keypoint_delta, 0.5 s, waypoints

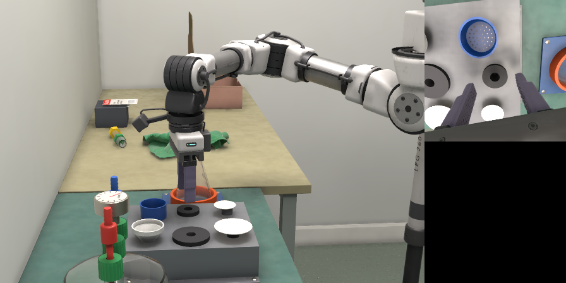R -49 420 1088, 0 100 0, -22 0 98, 60. Camera 1310, 0 29 96, 100 0 0

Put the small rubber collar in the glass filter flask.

R503533499
